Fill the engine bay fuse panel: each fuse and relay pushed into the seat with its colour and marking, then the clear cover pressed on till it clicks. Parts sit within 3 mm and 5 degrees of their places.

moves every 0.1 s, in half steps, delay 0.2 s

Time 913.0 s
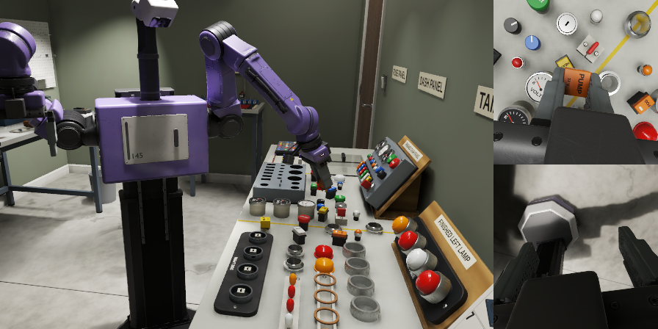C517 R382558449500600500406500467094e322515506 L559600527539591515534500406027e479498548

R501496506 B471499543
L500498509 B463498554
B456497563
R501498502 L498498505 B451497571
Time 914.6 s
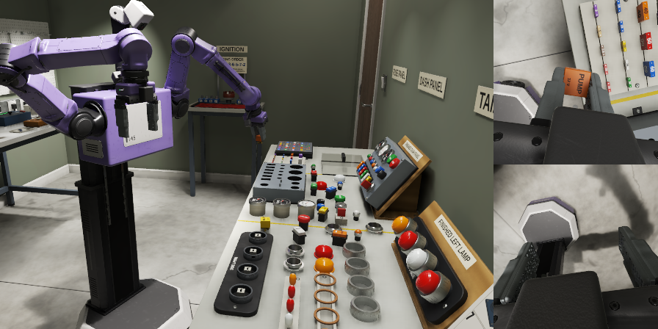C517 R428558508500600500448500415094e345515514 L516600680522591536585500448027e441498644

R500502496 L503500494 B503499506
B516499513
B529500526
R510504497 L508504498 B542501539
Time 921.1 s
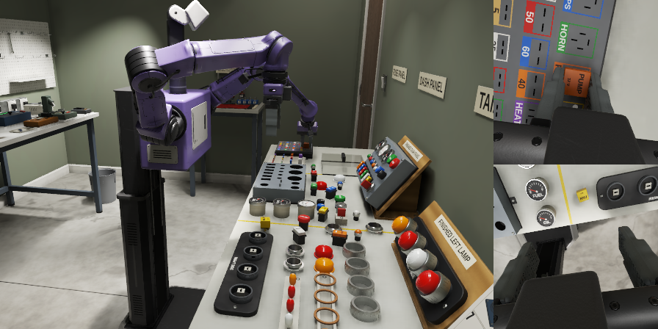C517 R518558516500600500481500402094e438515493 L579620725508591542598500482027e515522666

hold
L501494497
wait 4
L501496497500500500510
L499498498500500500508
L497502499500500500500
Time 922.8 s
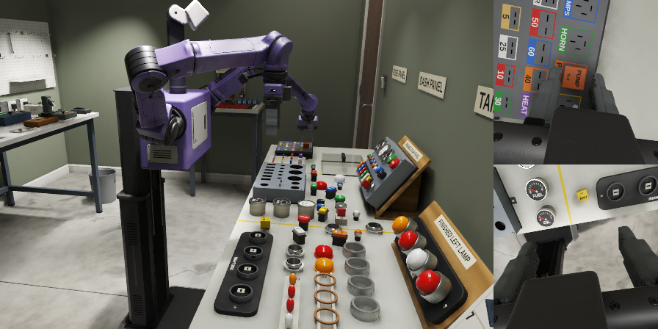C517 R518558516500600500481500402094e438515493 L579611724508591541598500482032e512517666

L396474433470500507496
L386490425466500509500
L382498422463500508497
L381502420463500508500
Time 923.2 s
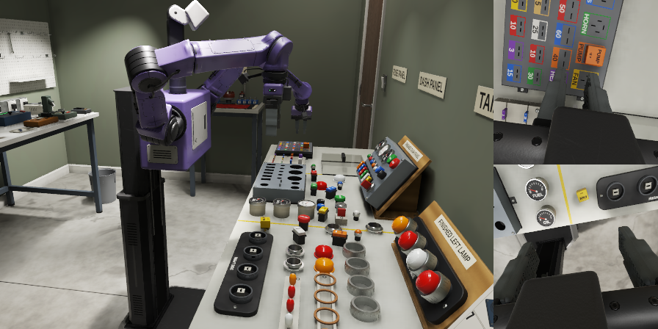C517 R517558516500600500481500402094e438515493 L566601716506596529598499482024e497503668

L382508422463500508497
L394526427466500509500
L409546439472500506500
L439556458480500506500
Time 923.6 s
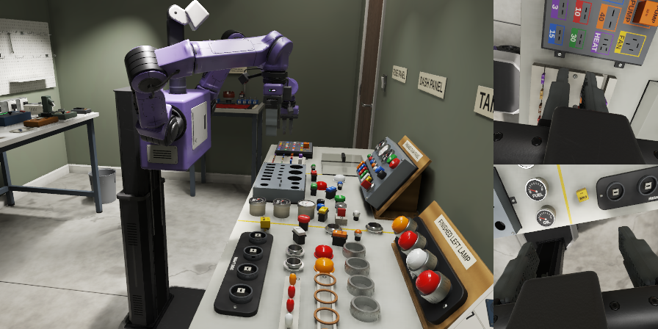C517 R518558516500600500481500402094e438515493 L550601706503599513598499482018e487497671

L465556476
L485540488
hold
hold
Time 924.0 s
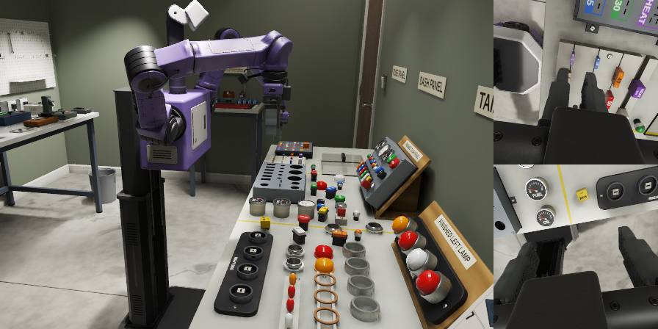C517 R517558516500600500481500402094e438515493 L538609698500600501598500482018e483495675

hold
hold
hold
L501520502
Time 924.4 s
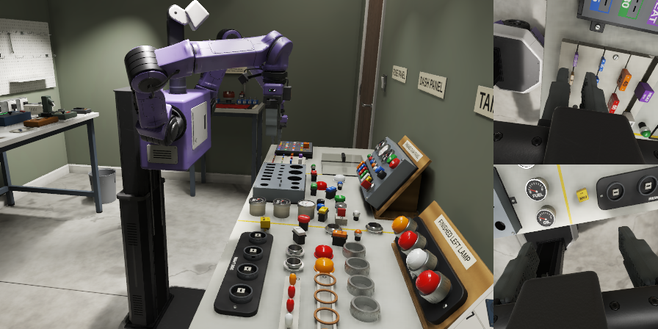C517 R517558516500600500481500402094e438515493 L538611697500600500598500482018e484496675

L500540500
L500560500
L498572501
L499568503
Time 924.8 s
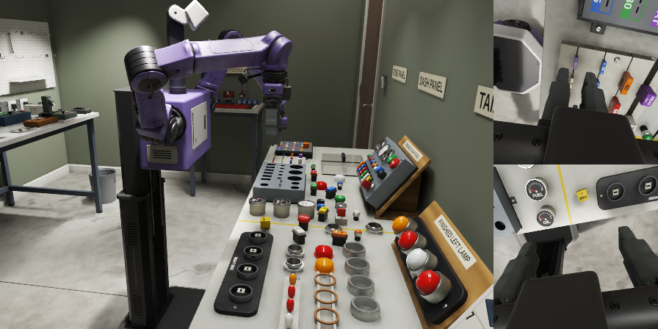C517 R517558516500600500481500402094e438515493 L538614697500600500598500482018e485496676

L500556500
L500536500499500498500
hold
hold
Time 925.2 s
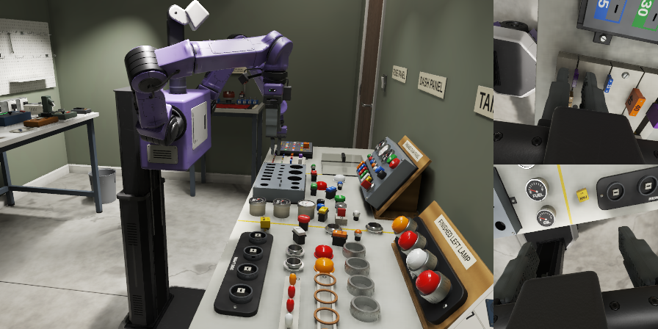C517 R518558516500600500481500402094e438515493 L538625698500600500598500482018e493501679

hold
hold
L500500500500500500482
hold
hold
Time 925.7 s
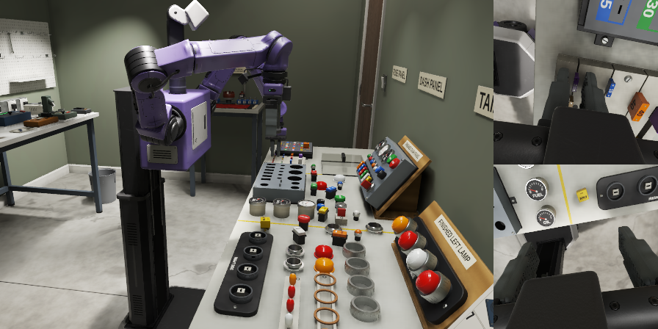C517 R517558516500600500481500402094e438515493 L538626698500600500598500482018e494502680

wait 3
L500496500
L500484500
L502470504
L507454521
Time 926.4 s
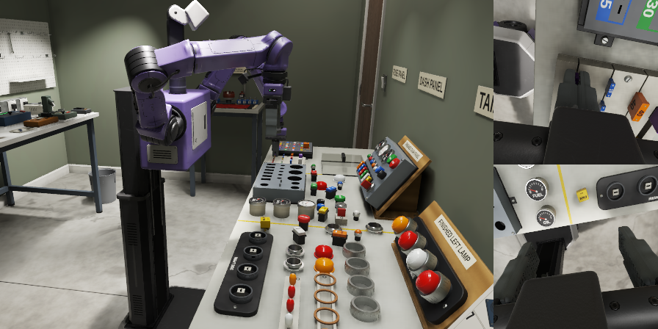C517 R518558516500600500481500402094e438515493 L538626698500600500598500482004e494502680

L515444546
L528450578e487498539
L538466607e503512557
L544484622e519528569
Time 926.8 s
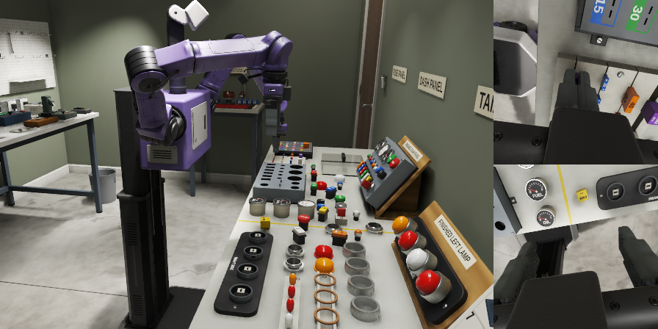C517 R517558516500600500481500402094e438515493 L539619701500600500598500482004e490499681

L545502623
L536514603
L526522575
L513518543
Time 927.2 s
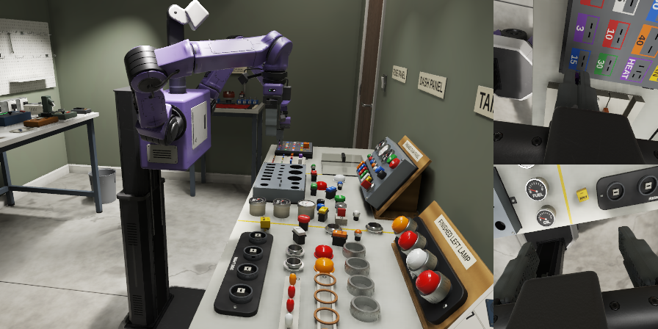C517 R518558516500600500481500402094e438515493 L546616719500600499598500482004e493504692

hold
hold
hold
hold
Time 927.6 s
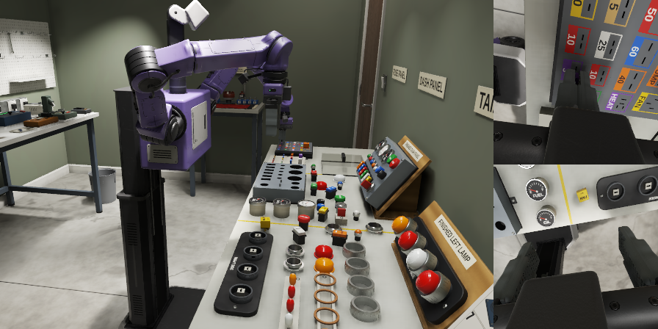C517 R518558516500600500481500402094e438515493 L548619726500600500598500482004e495507695

L500504500
L500508500
L500512500
L500514500
L500516500
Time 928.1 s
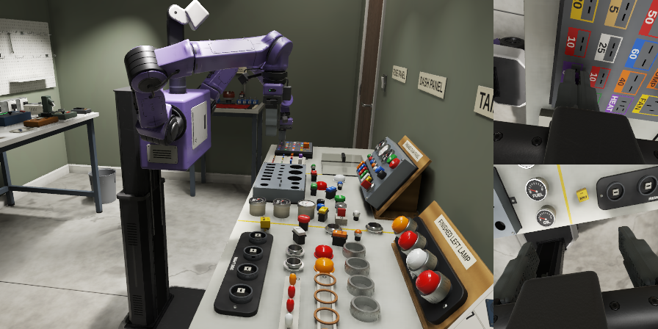C517 R517558516500600500481500402094e438515493 L548619726500600500598500482004e496507695

L500520500
L500524500
L500530500
L500536500
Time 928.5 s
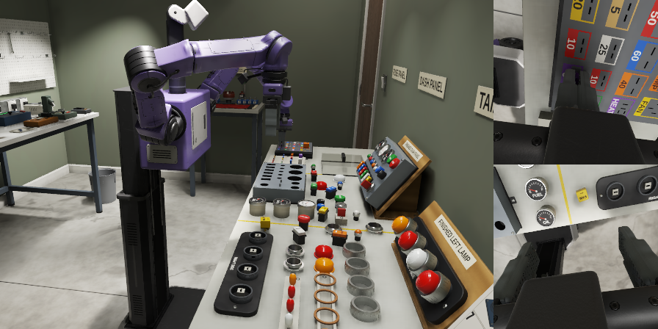C517 R517558516500600500481500402094e438515493 L548621726501600500598499482004e496508695

L501540502
L501538502
L501530502
L501516502
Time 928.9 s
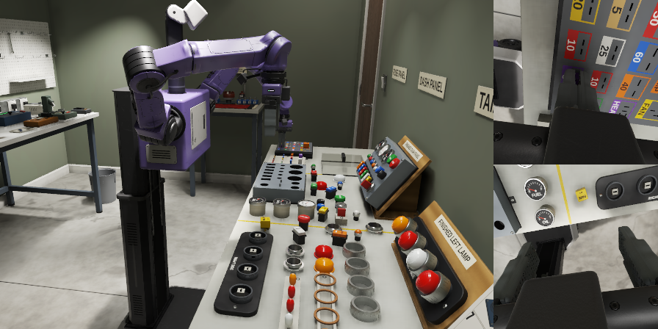C517 R517558515500600500481501402094e438515493 L548622726501600501598499481004e497509696

L501500502
L501496502
hold
hold
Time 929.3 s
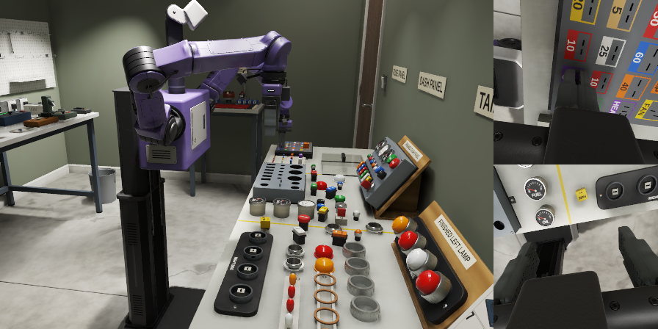C517 R517558516500600500481500402094e438515493 L548622726500600500598500482004e497509695

hold
hold
L501498502500500500514
hold
L500500500
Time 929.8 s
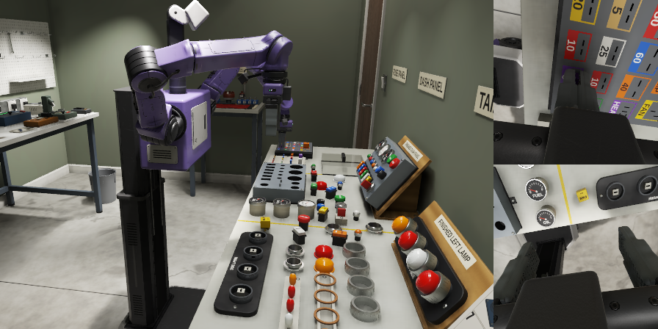C517 R518558516500600500481500402094e438515493 L548622726500600500598500482005e497508695

L499498498
L499486498
L498474496
L491464475
L482462449
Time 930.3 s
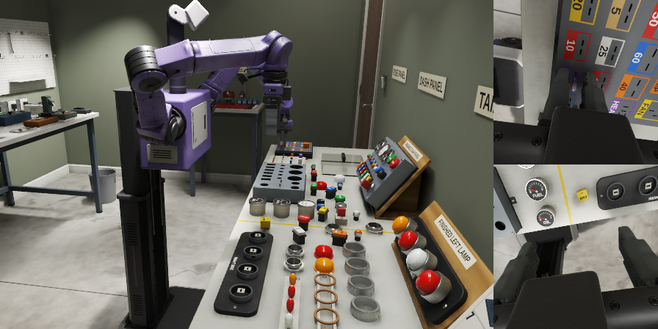C517 R518558516500600500481500402094e438515493 L548621726500600500598500482018e496508695

L473468419
L466478398
L463490386
L462500382
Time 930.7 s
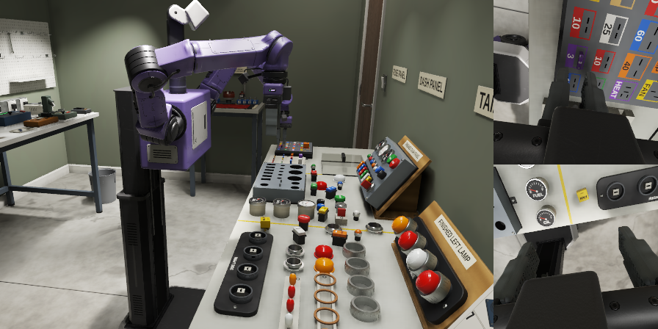C517 R517558516500600500481500402094e438515493 L546615719500600500598500482018e491502688

L461510383
L463520386
L467536407
L475550432
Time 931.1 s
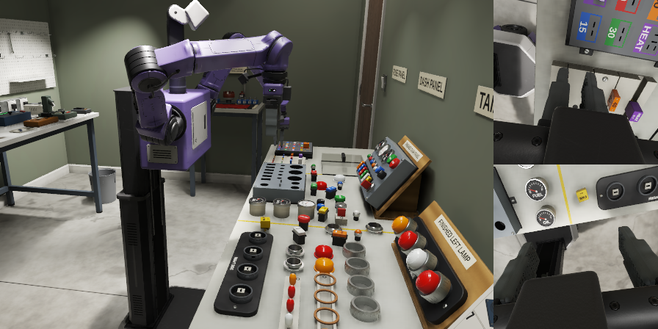C517 R517558516500600500481500402094e438515493 L541615703500600500598500482018e488498679

L486556460
L494552480
L499536494
hold
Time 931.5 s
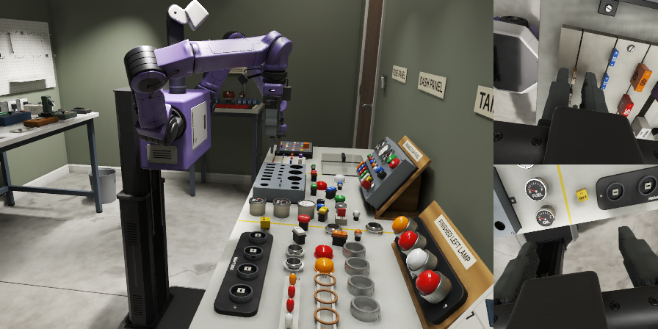C517 R517558516500600500481500402094e438515493 L536622690500600500598500482018e491499674

hold
hold
hold
hold
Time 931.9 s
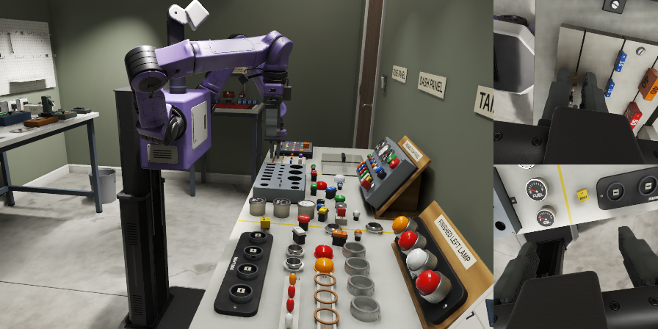C517 R518558516500600500481500402094e438515493 L536626689500600500598500482018e493500674

L500500500500500500482
hold
hold
hold
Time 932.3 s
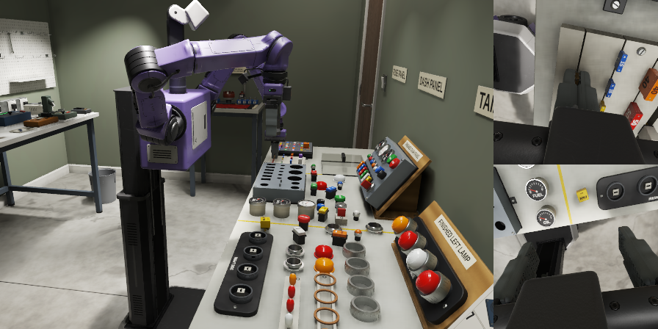C517 R517558516500600500481500402094e438515493 L536626689500600500598500482004e493500674

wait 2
L500496500
L500484500e487492505
L501470502
L506444515
L512426532
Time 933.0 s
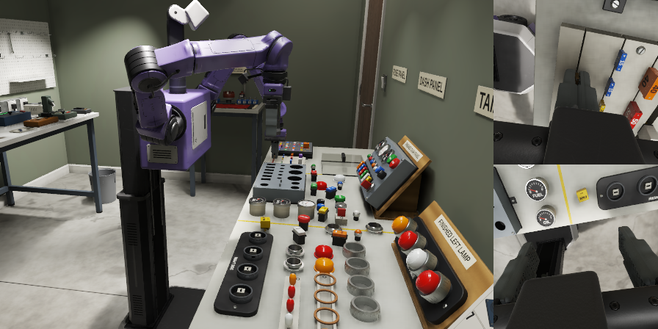C517 R518558516500600500481500402094e438515493 L536625689500600500598500482004e492499674

L528430566
L543448599
L555468625
L559482638
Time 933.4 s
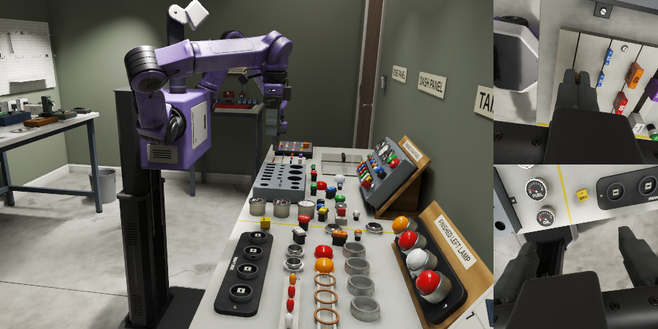C517 R517558516500600500481500402094e438515493 L539614695500600500598500482004e487497677

L561490642
L560496643
L560502643
L559510641
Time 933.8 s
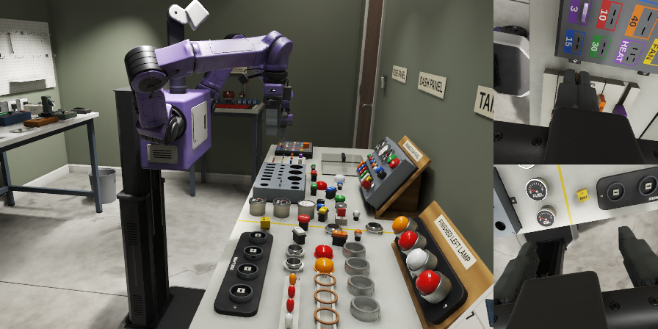C517 R518558516500600500481500402094e438515493 L547611713500600499598500481004e491501686

L554520628
L546530609
L532538574
L517538541
